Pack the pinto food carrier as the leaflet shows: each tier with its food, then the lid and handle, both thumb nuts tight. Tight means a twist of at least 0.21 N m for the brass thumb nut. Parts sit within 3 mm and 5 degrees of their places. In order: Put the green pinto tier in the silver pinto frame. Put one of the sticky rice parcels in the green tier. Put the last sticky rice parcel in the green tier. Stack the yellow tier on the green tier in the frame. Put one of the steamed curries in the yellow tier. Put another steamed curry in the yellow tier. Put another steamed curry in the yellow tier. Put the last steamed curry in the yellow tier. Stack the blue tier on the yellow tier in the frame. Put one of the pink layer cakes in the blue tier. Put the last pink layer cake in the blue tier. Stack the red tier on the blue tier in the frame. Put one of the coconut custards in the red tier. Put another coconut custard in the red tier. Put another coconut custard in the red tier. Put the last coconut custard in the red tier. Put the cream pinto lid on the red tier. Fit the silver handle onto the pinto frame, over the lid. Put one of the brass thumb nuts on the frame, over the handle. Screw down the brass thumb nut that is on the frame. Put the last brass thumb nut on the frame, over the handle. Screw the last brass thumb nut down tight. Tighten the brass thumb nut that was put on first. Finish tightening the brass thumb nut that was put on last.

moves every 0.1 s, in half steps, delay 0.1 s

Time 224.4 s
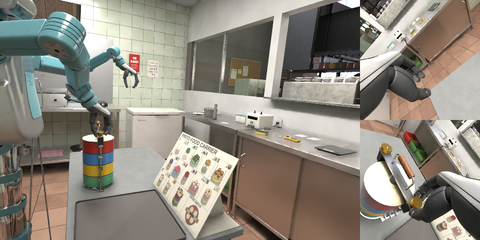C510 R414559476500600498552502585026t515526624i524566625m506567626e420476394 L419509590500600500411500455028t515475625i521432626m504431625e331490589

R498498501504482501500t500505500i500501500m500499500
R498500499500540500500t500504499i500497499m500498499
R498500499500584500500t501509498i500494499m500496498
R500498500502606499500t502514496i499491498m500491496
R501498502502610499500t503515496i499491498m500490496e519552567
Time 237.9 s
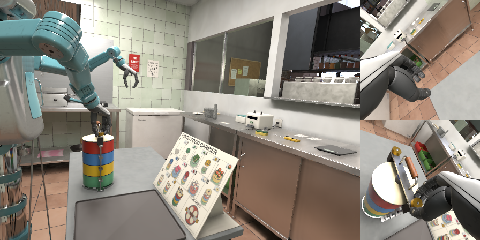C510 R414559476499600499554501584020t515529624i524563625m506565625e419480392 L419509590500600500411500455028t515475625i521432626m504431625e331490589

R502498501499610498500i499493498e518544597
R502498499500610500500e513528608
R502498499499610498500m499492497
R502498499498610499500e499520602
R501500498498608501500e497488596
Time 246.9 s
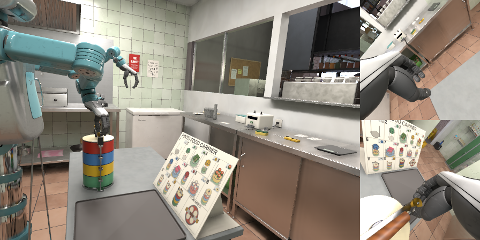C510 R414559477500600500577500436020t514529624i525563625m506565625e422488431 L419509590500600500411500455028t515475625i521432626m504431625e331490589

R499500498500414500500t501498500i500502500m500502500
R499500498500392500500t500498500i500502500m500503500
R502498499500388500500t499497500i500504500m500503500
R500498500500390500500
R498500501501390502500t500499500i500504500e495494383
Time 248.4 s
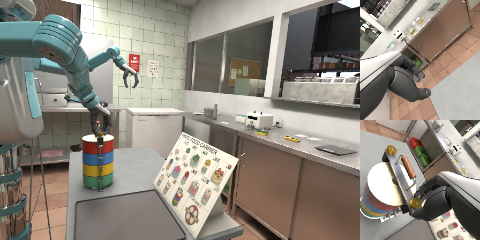C510 R414559476500600499569501573023t515526625i524566625m506563627e420483394 L419509590500600500411500455028t515475625i521432626m504431625e331490589

R500500500502612499500t502517496i499494499m499490495
R498498501499612498500t503518495i499494498e514536610
R499498504499612498500e507534610
R499498504499612498500i499494498m500491496e500524604
R501498504499612498500t505516496e496496599
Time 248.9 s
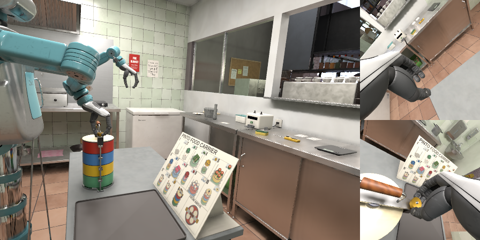C510 R414559476499600500600501491018t512529624i523564625m506561625e423491414 L419509590500600500411500455028t515475625i521432626m504431625e331490589

R501498504499604498500t504512497i499496499m500493497e494468591
R501498504499568498500t501504499i500499500m500498499e495468557
R501498504499522498500t500499500i500501500m499501500e499470525
R503498503500464500500i500501500m500501500e502462499
R502500501500418500500t501498500i500502500m500501500
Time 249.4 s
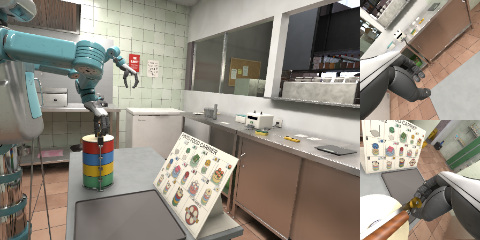C510 R414559476499600500584500446022t512527624i523565625m506563625e422484431 L419509590500600500411500455028t515475625i521432626m504431625e331490589

R502500501502396499500t501498500i500502500m500502500
R500500500502390499500t500495500i500506500m500507500
R500500500500390500500t501495499m500509499
R500500500500390500500t502496500m500506500e495492385
R500500500501390502500t502499500e485510371
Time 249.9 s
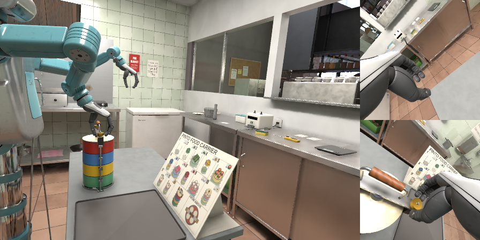C510 R414560477500600499595500532034t513522624i523571625m506571625e423477416 L419509590500600500411500455028t515475625i521432626m504431625e331490589

R501500498502398501500m501500500e477516378
R502496499504436499500t501501500
R502498501502476499500
hold
R502500501
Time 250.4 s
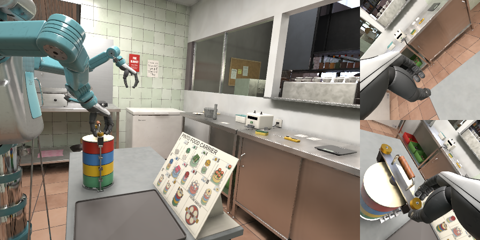C510 R414559476500600500561500580035t515522624i523571625m507571625e420479394 L419509590500600500411500455028t515475625i521432626m504431625e331490589

hold
hold
R500502500t500502500i500499500m500498500
R501502502500498500500t500505500i500497500m500495500
hold
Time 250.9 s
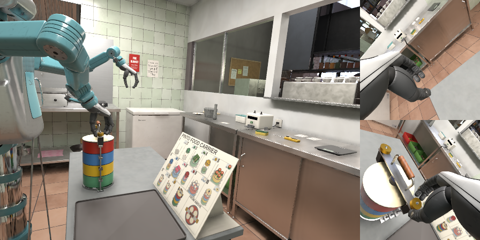C510 R415560477500600500560500580031t515524624i523570625m507570625e420479394 L419509590500600500411500455028t515475625i521432626m504431625e331490589

R500500500500500500500t500504500i500497500m500495500
Rt500499500i500497500m500495500
R500500500i500497501m500495500
Ri500497501m500495500
Ri500496500m500495500
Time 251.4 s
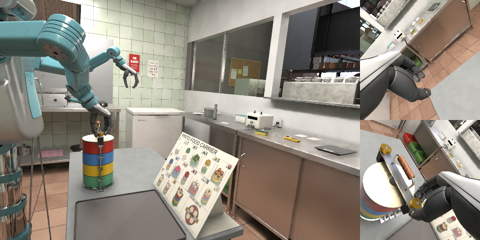C510 R415560477500600500560500580025t515524624i523566625m507563625e420479394 L419509590500600500411500455028t515475625i521432626m504431625e331490589

Ri500494500m499500500
Ri500494500m500501500
Ri500497500
Rt501509498i499496498m500494498
Rt501518495i499492496m499490496
Rt502524493i498489496m499487495
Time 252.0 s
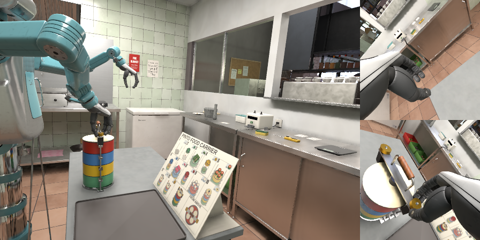C510 R415559477500600500561500580022t515525624i524562626m507562625e420479394 L419509590500600500411500455028t515475625i521432626m504431625e331490589

Rt502516496i499492497m499492497
Rt502515497
hold
hold
R500500500500504500500
R500500500500526500500
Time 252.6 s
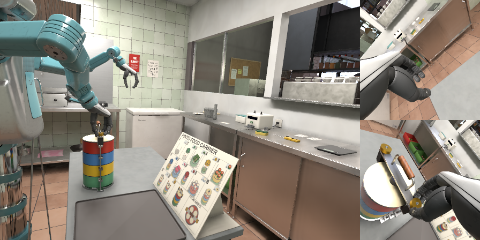C510 R415560476500600500561500579019t515527624i524562625m506560625e420479394 L419509590500600500411500455028t515475625i521432626m504431625e331490589

R500500500500548500500
R500500500500560500500
R498500501500562500500t503517495i498491497m500491496
R498500501500562500500t503519494i498490497m500490496
R498500501500558500500t504522493i498489496m500489495e507522556
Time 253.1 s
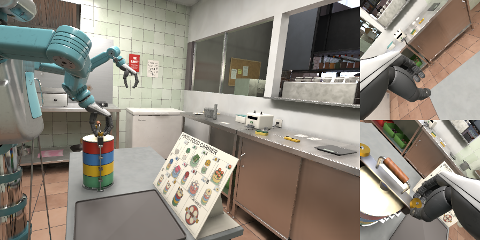C510 R415560476500600500587500549019t514527624i524561625m506560625e422484402 L419509590500600500411500455028t515475625i521432626m504431625e331490589

R498500501499536498500
R499500502499514498500t506521493
Rm499488494
hold
Rt504516495i498492497m500491496
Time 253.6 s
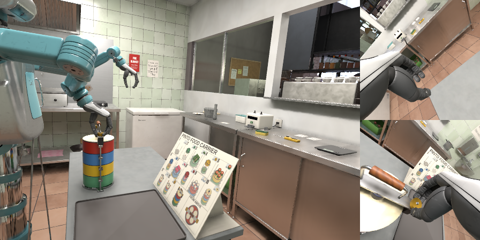C510 R415560476500600500597500524018t513528624i524561625m506560625e423488410 L419509590500600500411500455028t515475625i521432626m504431625e331490589

Rt501505499i499497499m501497499
Rt499500500i500501500m501501500
Rt499499500m500502500
Rt500499500i500502500m500502500
Rt500498500i500502500m500502500
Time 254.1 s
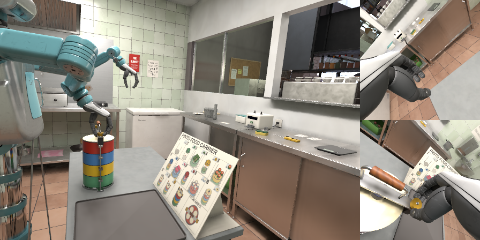C510 R415560476500600500597500524022t512526624i524563625m506563625e423488410 L419509590500600500411500455028t515475625i521432626m504431625e331490589

R500500500t501495500i500506500m500507500
Rt502494500i500507500m500510499
Rt502497500m500507500
Rt502501500m500503500
R500500500500494500500
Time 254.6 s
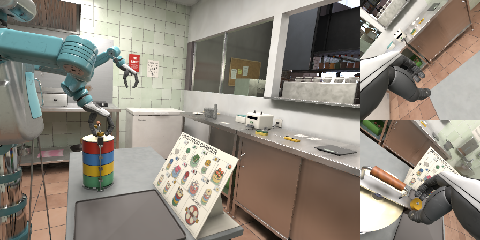C510 R414560477500600500597500524036t514521624i524571625m506572625e423487410 L419509590500600500411500455028t515475625i521432626m504431625e331490589

R500500500500462500500m500499500
R502500499500428500500e492470432
R501500498500410500500
R499498498500414500500
R500498500502444499500e489474460
